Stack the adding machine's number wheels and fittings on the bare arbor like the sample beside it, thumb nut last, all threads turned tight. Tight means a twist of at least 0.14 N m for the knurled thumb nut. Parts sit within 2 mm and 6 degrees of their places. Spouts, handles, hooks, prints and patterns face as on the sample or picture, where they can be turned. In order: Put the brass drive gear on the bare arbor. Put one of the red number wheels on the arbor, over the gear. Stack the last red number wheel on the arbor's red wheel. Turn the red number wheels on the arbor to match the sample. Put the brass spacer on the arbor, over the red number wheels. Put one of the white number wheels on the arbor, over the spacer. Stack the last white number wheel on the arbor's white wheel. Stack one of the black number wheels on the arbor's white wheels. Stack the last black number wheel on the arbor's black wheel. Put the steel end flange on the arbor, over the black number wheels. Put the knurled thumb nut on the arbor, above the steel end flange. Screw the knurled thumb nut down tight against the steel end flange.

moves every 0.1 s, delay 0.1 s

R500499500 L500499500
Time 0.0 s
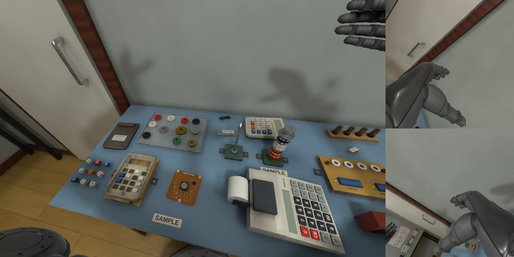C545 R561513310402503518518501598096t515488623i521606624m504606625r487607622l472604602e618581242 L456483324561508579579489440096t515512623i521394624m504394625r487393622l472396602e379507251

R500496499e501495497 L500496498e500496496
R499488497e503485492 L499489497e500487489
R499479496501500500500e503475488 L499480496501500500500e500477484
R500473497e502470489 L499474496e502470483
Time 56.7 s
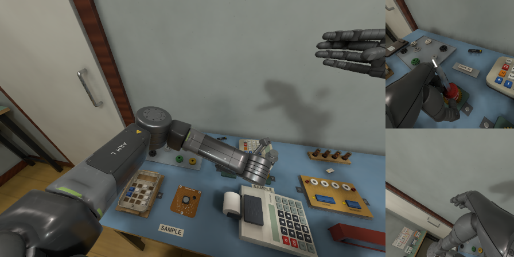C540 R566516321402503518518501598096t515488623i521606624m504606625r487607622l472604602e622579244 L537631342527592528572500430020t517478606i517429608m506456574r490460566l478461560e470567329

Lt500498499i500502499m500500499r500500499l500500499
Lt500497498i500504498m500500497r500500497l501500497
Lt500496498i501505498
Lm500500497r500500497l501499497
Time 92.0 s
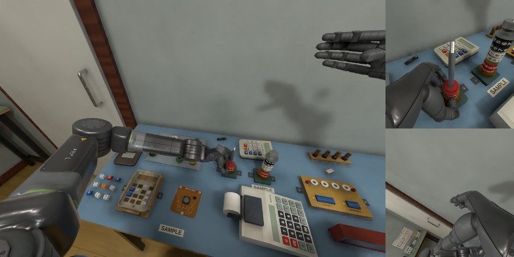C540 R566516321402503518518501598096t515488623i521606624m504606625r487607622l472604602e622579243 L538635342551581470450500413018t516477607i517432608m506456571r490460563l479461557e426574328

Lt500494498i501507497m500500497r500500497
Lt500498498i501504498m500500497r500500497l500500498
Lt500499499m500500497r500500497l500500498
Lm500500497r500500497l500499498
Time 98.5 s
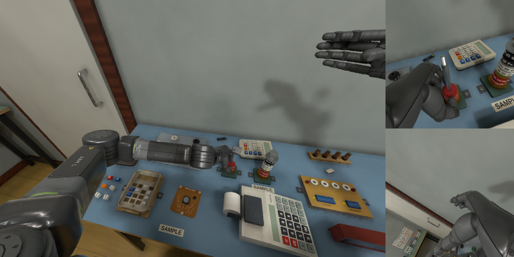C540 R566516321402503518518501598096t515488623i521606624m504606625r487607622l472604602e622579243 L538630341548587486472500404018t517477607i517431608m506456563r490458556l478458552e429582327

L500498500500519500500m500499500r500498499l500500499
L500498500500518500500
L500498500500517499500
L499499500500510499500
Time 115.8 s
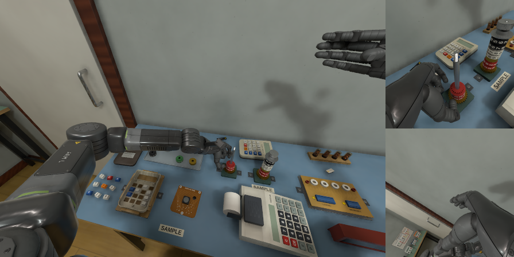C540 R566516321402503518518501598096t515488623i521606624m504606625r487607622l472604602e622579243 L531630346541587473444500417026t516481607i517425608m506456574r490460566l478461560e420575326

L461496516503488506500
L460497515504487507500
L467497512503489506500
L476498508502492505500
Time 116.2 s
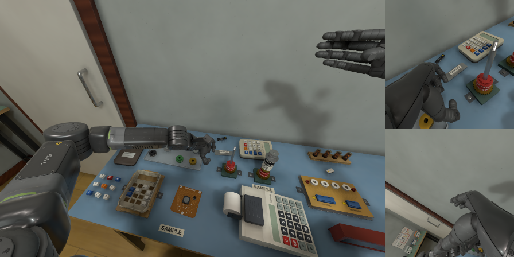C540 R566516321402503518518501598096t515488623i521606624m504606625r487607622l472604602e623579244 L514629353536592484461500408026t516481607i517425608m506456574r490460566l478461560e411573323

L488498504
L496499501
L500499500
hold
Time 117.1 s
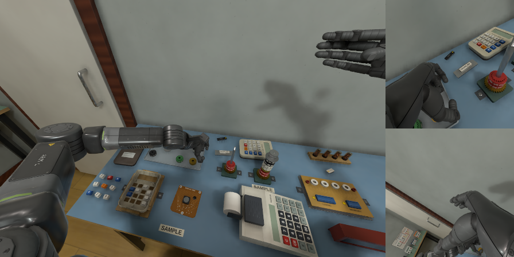C540 R566516321402503518518501598096t515488623i521606624m504606625r487607622l472604602e622579243 L512629354536593487467499406025t516481607i517426608m506456574r490460566l478461560e409573321

L489499496500484500500
L489499496500483500500e500503499
L490499497501482500500e502501501
L490500497501482500500e504505501
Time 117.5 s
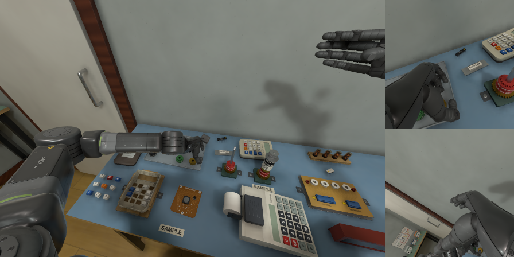C540 R566516321402503518518501598096t515488623i521606624m504606625r487607622l472604602e623579244 L507629353538592495489500401025t516481607i517426608m506456574r490460566l478461560e408574321

L491500497500482501500
L491500497500483501500
L492499497500483500500
L490501497500482500500
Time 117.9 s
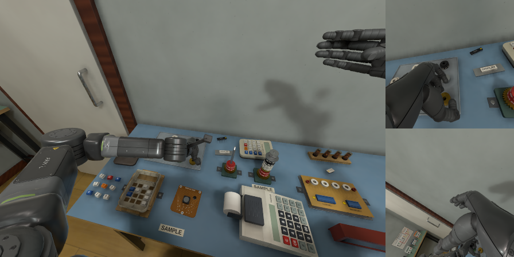C540 R566516321402503518518501598096t515488623i521606624m504606625r487607622l472604602e622579244 L503629353537593506515500401025t516481607i517426608m506456574r490460566l478461560e411577321

L489501496500482500500
L487503496500482500500
L486505496500483501500e507505501
L488506497500483501500
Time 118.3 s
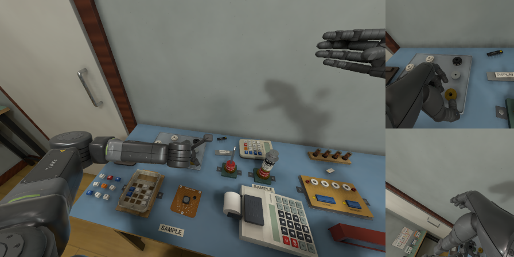C540 R566516321402503518518501598096t515488623i521606624m504606625r487607622l472604602e622579244 L498630352535593515541500409025t516481607i517426608m506456574r490460566l478461560e414581322

L491506497500484500500
L494506497500487500500
L496504498500490500500
hold
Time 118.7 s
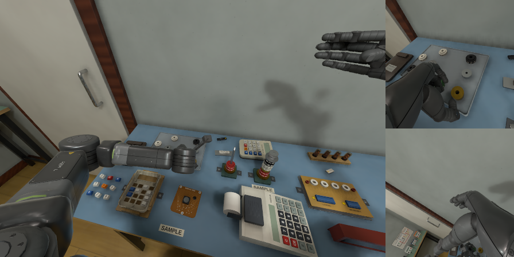C540 R566517321402503518518501598096t515488623i521606624m504606625r487607622l472604602e622579244 L495633352530593522559500419025t516481607i517426608m506456574r490460566l478461560e417584322

hold
hold
L503504503
L507510506
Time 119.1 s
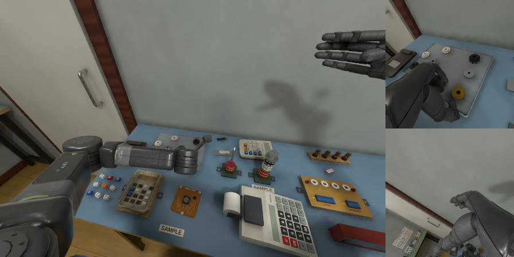C540 R566516321402503518518501598096t515488623i521606624m504606625r487607622l472604602e622579244 L495634352530593523561500421025t516481607i517426608m506456574r490460566l478461560e418585322

L507512506
L505511504500500500500
L502510501
L500509499e502501501
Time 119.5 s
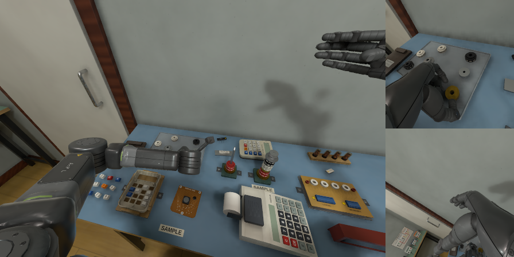C540 R566516321402503518518501598096t515488623i521606624m504606625r487607622l472604602e622579243 L497639354530593523561500421025t516481607i517426608m506456574r490460566l478461560e421587322

L500505499e501500501
L500501500
hold
Lt500498500i500503500
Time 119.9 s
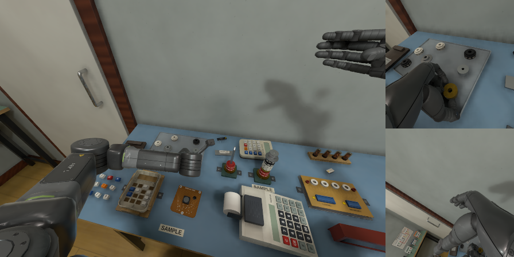C540 R566516321402503518518501598096t515488623i521606624m504606625r487607622l472604602e622579244 L498641354530593523561500421025t516481607i517426608m506456574r490460566l478461560e421587322

Lt501493500i501508500
Lt501489500i501511500
Lt501491500i500505500
Lt500501499i500502499
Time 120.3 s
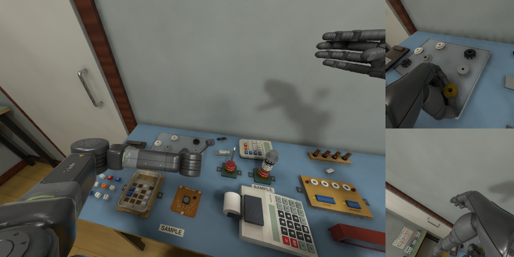C540 R566516321402503518518501598096t515488623i521606624m504606625r487607622l472604602e622579244 L498641354530593523561500421016t517475608i517432609m506456574r490460566l478461560e421587322

Lt500496497i501508496m500500497r500500497l501500498
Lt501490495i503513493
Lt501488495m500500497r500500497l501500497
Lt501487496i502513495m500500497r500500497
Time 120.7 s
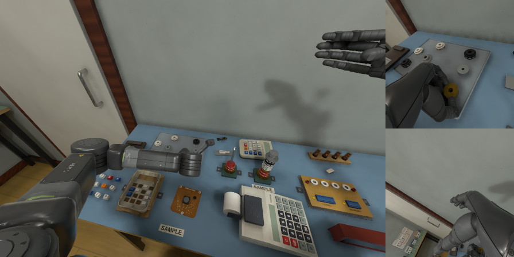C540 R566516321402503518518501598096t515488623i521606624m504606625r487607622l472604602e622579244 L498641354530593523561500421017t517476607i518433608m506456571r490460563l479461557e421587322

Lt500492497i501509497m500500497r500500497l501500497
Lt500494497i501508497m500500497r500500497
Lm500500497r500500497l500500498
Lm500500497l500500498
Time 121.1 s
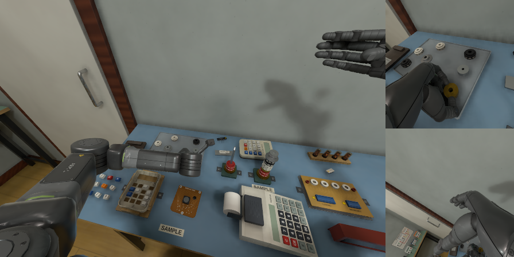C540 R566516321402503518518501598096t515488623i521606624m504606625r487607622l472604602e622579244 L498641354530593523561500421016t517476607i517433608m506456567r490460560l479461554e421587322

Lm500500497r500499497l500499498
hold
Lm500499498l500499499
Lt500494498m500499498r499499499l500499499
hold
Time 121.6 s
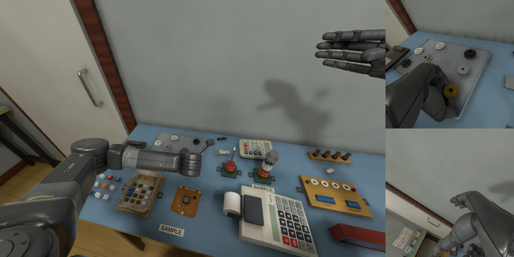C540 R566516321402503518518501598096t515488623i521606624m504606625r487607622l472604602e622579244 L498641354530593523561500421017t517476607i517433608m506455563r490459557l479459552e421587322

hold
L500492499r500498499l500499499
L502483499500502500500
L506476498500506500500
L510473497500511500500
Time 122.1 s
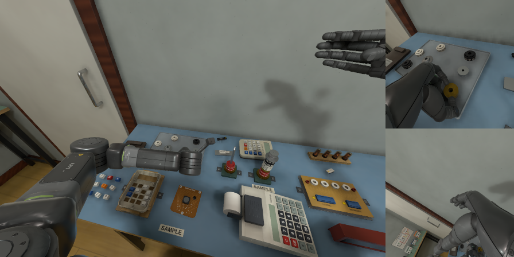C540 R566516321402503518518501598096t515488623i521606624m504606625r487607622l472604602e622579243 L498637354530593522560500420017t517476607i517433608m506455563r490457556l478458551e421585323

L514469495500515500500t501492496i502509496e498484505
L517465495500517500500t501491496i502510495e498480506
L518463495500518500500t501489496i502512495e499479506
L519463495500518500500t501488495i502513494e499480506
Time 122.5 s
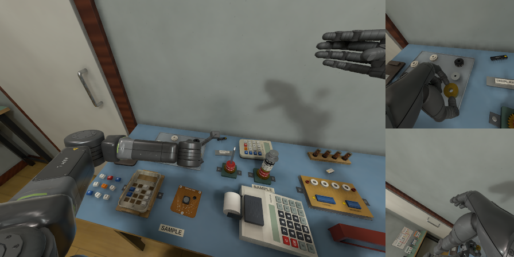C540 R566516321402503518518501598096t515488623i521606624m504606625r487607622l472604602e622579243 L505624352534593515541500409017t517476607i517433608m506455563r490457556l478458551e420578325

L519464494500518500500t501486494i503514493
L518465494500518499500i503515493
L518467494500519499500
L518470495500518500500
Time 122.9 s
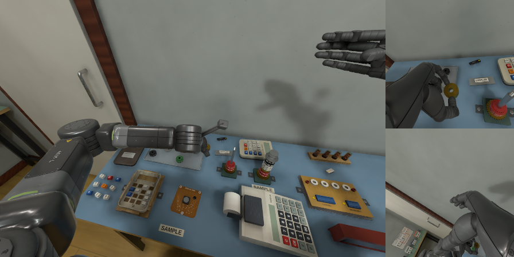C540 R566516321402503518518501598096t515488623i521606624m504606625r487607622l472604602e622579243 L513610349537593505515500401017t517476607i518433608m506455563r490457556l478458551e420571327

L521473494500518500500
L525476493500518499500e510487505
L530483491500517499500e516489507
L533489490500516500500
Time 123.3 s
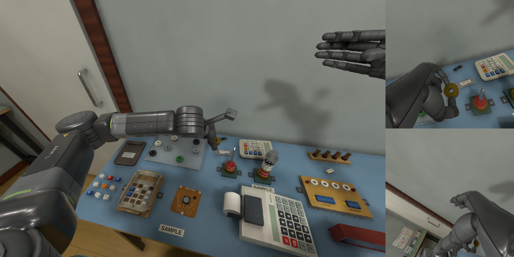C540 R566516321402503518518501598096t515488623i521606624m504606625r487607622l472604602e622579243 L523599346537593495489500401017t516476607i518433608m506455563r490457556l478458551e425566329

L528495491500514500500
L520497494501510499500
L510499496500505499500
hold
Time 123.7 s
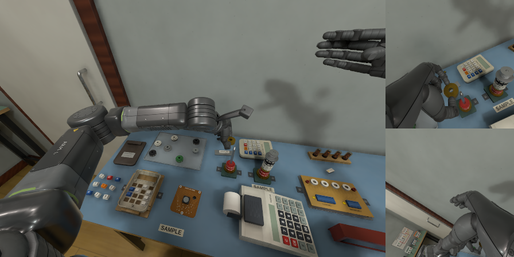C540 R566516321402503518518501598096t515488623i521606624m504606625r487607622l472604602e622579243 L534597343536593489471500404017t516476607i518433608m506455563r490457556l478458551e431565331

hold
hold
L504503498
L509506497
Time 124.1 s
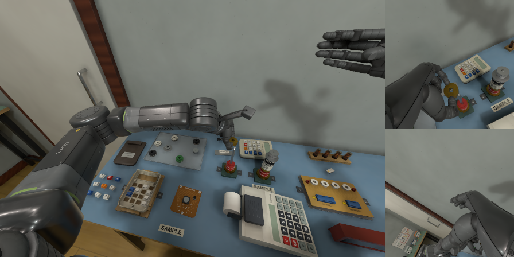C540 R566516321402503518518501598096t515488623i521606624m504606625r487607622l472604602e622579243 L535598342536593489471500404017t516476607i518433608m506455563r490457556l478458551e432566331

L507509497
L502509498
L499510499
L499511499
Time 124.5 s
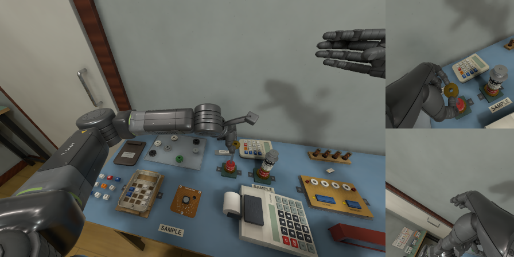C540 R566516321402503518518501598096t515488623i521606624m504606625r487607622l472604602e622579243 L537602342536593489471500404017t516476607i518433608m506455563r490457556l478458551e433568331

L499512500
L499512499
L499507499
hold
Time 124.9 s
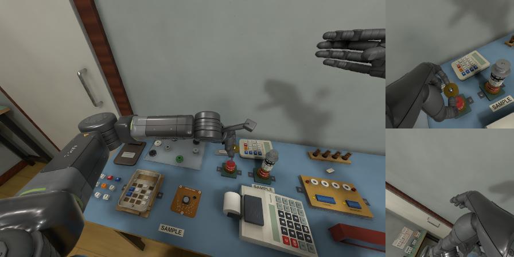C540 R566516321402503518518501598096t515488623i521606624m504606625r487607622l472604602e622579243 L537607342536593489471500404017t516476607i518433608m506455563r490457556l478458551e433571330

hold
L499512499e500503499
L499526500
L499535500t503486494
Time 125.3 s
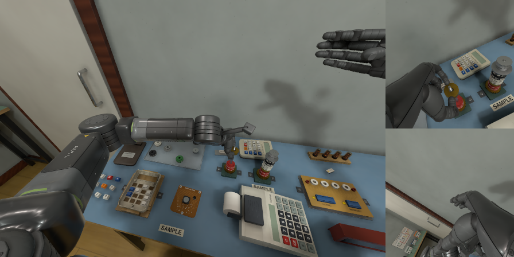C540 R566516321402503518518501598096t515488623i521606624m504606625r487607622l472604602e622579244 L537613342536593489471500404016t515475607i518433608m506455563r490457556l478458551e433573330

L499537499
L500531499
L501522499
L501510499
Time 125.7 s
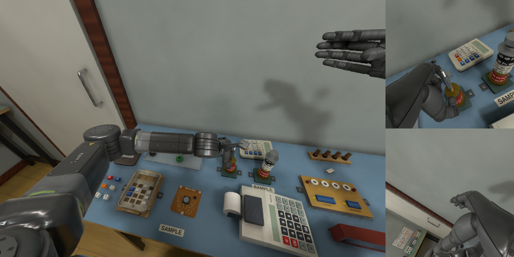C540 R566516321402503518518501598096t515488623i521606624m504606625r487607622l472604602e622579243 L537626342536593489471499404016t517475607i518434608m506455563r490457556l478458551e432581328

L501503499t502489496i501510495
Lt500496499i500504499
Lt500501500i500499500
Lt500502500
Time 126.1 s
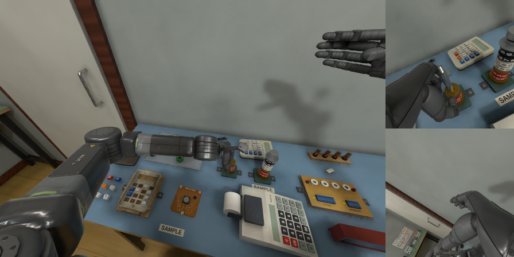C540 R566516321402503518518501598096t515488623i521606624m504606625r487607622l472604602e622579244 L537627342536593489471500404016t517475607i517433608m506455563r490457556l478458551e432581328

L500499499t500503500i501498500
Lt500503500i500497500
Lt499505500i499494500m500500502r500501501l500501501
Lt500502500m500501506r500501502
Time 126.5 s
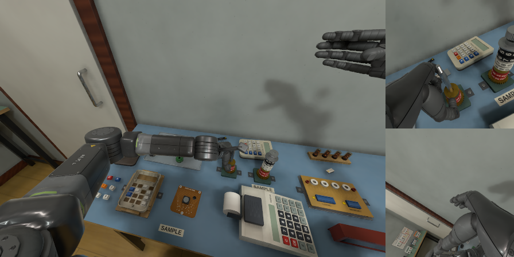C540 R566516321402503518518501598096t515488623i521606624m504606625r487607622l472604602e622579243 L537627342536593489471500404024t516481607i517428608m506455564r490457556l478459551e432581328

Lt500500499m500502507r500502506l501502505
Lm500501507r500501504l501501504
Lm500500505r500501506l501501506
Lm500499504r500501505
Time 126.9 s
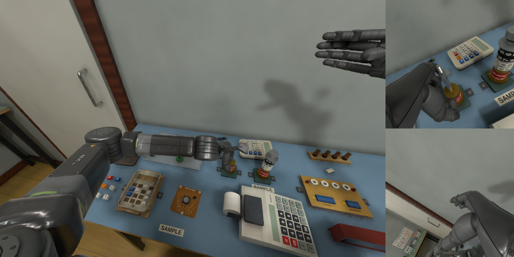C540 R566516321402503518518501598096t515488623i521606624m504606625r487607622l472604602e622579243 L537627342536593489471500404023t516480606i517426608m506457572r490459562l479460556e432581328

Lr500501503l500501503
Lm500500501r500500502
Ll500500501
L498498500
L491491502e492491501
L482483506
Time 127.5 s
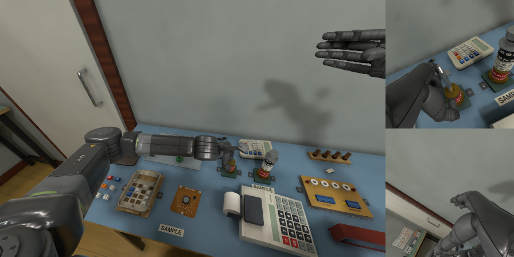C540 R566516321402503518518501598096t515488623i521606624m504606625r487607622l472604602e622579243 L536627342536593489471499404024t516480606i517426608m506456574r490460566l479461559e431580328

L471484513500498500500
L464491520500496500500t500502500i499498499
L460495527500494500500
L457498530500493500500t500501500e467490489
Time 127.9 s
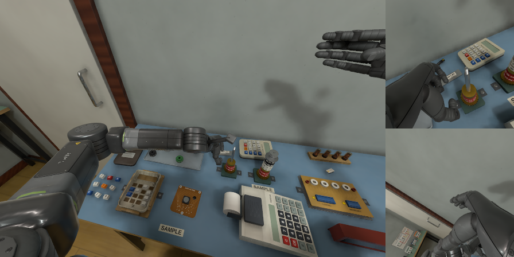C540 R566516321402503518518501598096t515488623i521606624m504606625r487607622l472604602e622579244 L524621349536593490475500403025t516481606i516425608m506456574r490459566l479461560e419576325

L456498532500492500500e468489488
L456498532500492499500e470490487
L457499532500493499500
L457499531500493500500
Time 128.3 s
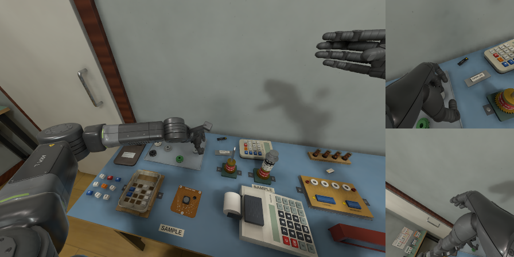C540 R566516321402503518518501598096t515488623i521606624m504606625r487607622l472604602e622579243 L506621363538592494486500401026t516481606i516424607m506456574r490459566l479461560e406572320

L457498532500492500500
L457500531500492500500
L457504531500492499500
L458508530501492499500e488496491
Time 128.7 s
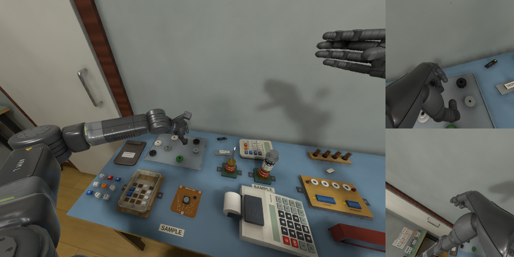C540 R566516321402503518518501598096t515488623i521606624m504606625r487607622l472604602e623579243 L486622379539592499498499400026t516481606i516424607m506456574r490459566l479461560e398570315

L461516528501492500500e492500493
L466523524500493500500e496502496
L475525518500495500500e499505498
L483518513501496500500
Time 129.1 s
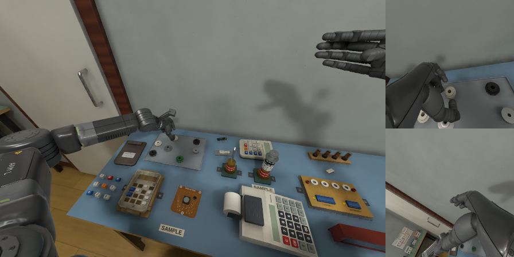C540 R566516321402503518518501598096t515488623i521606624m504606625r487607622l472604602e623579243 L473630389539592502507499400026t516481606i516424607m506456574r490459566l479461560e396570313

L492509505
L498502500500499500500
L500499499
hold
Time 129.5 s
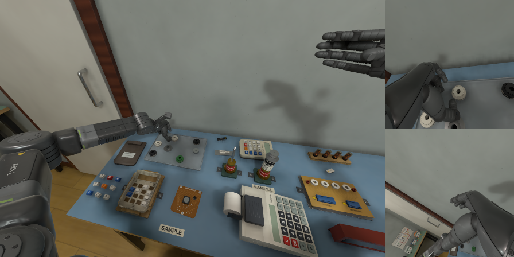C540 R566516321402503518518501598096t515488623i521606624m504606625r487607622l472604602e623579243 L469634392539592504510500400026t516481606i516424607m506456574r490459566l479461560e396571313

hold
hold
L501498499
hold
L501498499
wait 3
L506504500
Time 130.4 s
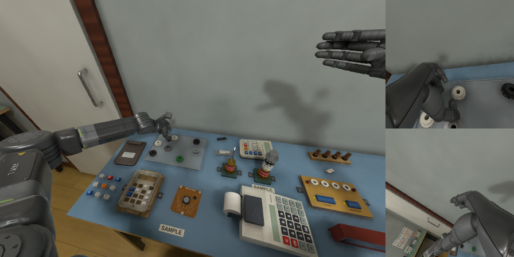C540 R566516321402503518518501598096t515488623i521606624m504606625r487607622l472604602e623579243 L470633392539592504510500400026t516481606i516424607m506456574r490459566l479461560e396571313

L511509501
L511511501
L507511501
L503510500
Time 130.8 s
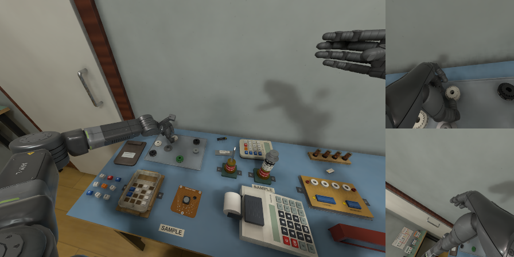C540 R566516321402503518518501598096t515488623i521606624m504606625r487607622l472604602e622579243 L473638393539592503510499400026t516481606i516424607m506456574r490459566l479461560e400574315

L501509499
L500505499
hold
hold
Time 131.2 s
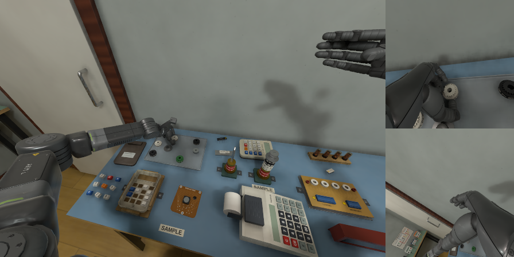C540 R566516321402503518518501598096t515488623i521606624m504606625r487607622l472604602e623579243 L474641393539592504510500400026t516481606i516424607m506456574r490459566l479461560e400576315

Lt500497500i500502500
Lt501492500i501508500
Lt501489500i501512500
Lt500500499i500501500
Lt499500499i500501499m500500498r500500498l500500499
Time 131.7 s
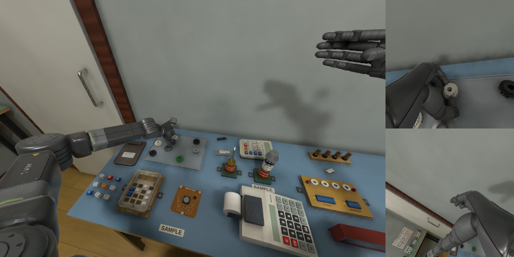C540 R566516321402503518518501598096t515488623i521606624m504606625r487607622l472604602e623579243 L474641393539592504510500400018t517476607i517430608m506456574r490459566l479461560e400576315

Lt500498498i501502498m500500497r500500497l500500498
Lt500496499i500503499l500500498
Li501504499m500500498r500500498l501499498
Lt501495499m500500498
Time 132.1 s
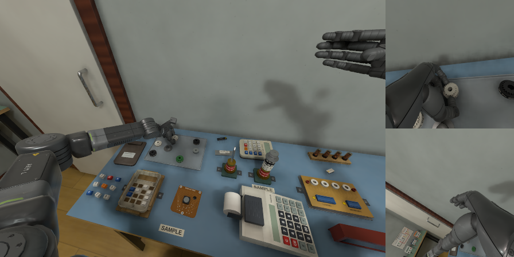C540 R566516321402503518518501598096t515488623i521606624m504606625r487607622l472604602e623579243 L474641393539592504510500400018t517476606i517430607m506456571r490459563l479460557e400576315

Li501505499m500500498r500499498l500499498
Lt501494498i501506498m500500498
Lt500493498i500507498
Lt500492498i501508498m500500499r500500499l500500499
hold
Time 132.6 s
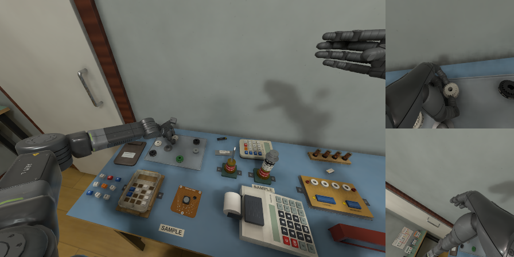C540 R566516321402503518518501598096t515488623i521606624m504606625r487607622l472604602e623579243 L474641393539592504510500400018t517476606i517430607m506456568r490459561l478460555e400576315

Lt501490497i502509497m500500498r500500498l500500499
L501498499
L502491498t501489496i502510496l501500499
L504483496
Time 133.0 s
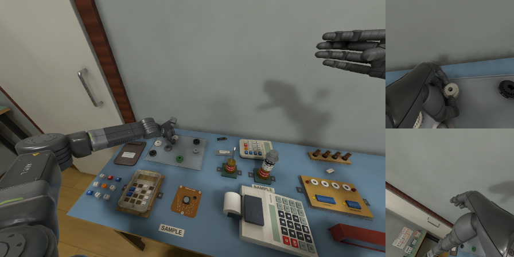C540 R566516321402503518518501598096t515488623i521606624m504606625r487607622l472604602e623579243 L474641393539592503510499400017t517476607i518430608m506456567r490459559l478460554e400575315

L511474490500501500500t501488496i501512495m500499499r499499499l500499499
L520469484500502500500
L526465479500502500500t501486495i502513494m500499498r500499498l500499499
L528463476500503500500
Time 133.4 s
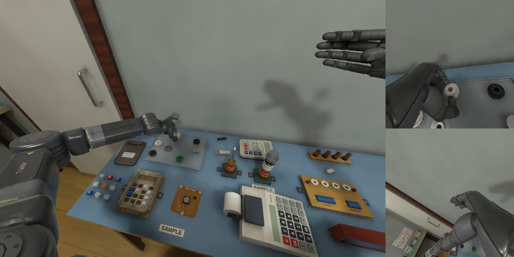C540 R566516321402503518518501598096t515488623i521606624m504606625r487607622l472604602e623579243 L481628387539592503508500400018t517476607i517431608m506455565r490458558l478458553e400572315

L529461475500503500500e504487506
L529461475500503500500t501484494i502514494m500500499r500499499l500500499
L529462476500503500500
L530462475500503500500
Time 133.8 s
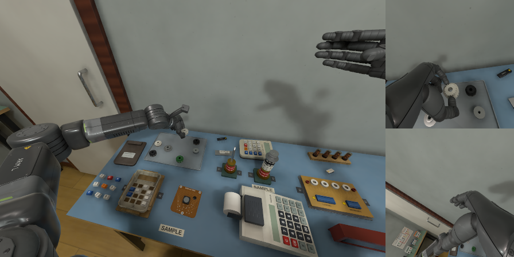C540 R566516321402503518518501598096t515488623i521606624m504606625r487607622l472604602e623579243 L492614378540592502504500400018t516476607i517431608m506455564r490457557l478458552e402568318

L532466473500503500500
L535469471500503500500
L536477470500503500500e525492515
L538482468500503500500
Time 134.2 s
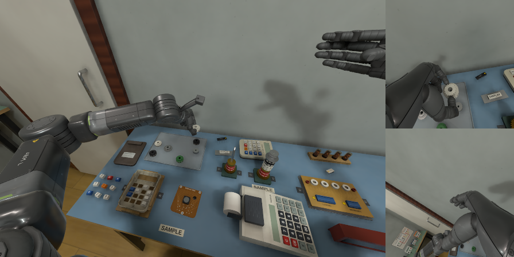C540 R566516321402503518518501598096t515488623i521606624m504606625r487607622l472604602e623579243 L506601366540592500500500400018t516475607i517430608m506455564r490457557l478458552e411565324

L540490466499503500500
L540495466500503500500
L540498466500503500500e538500513
L538499468e538500511
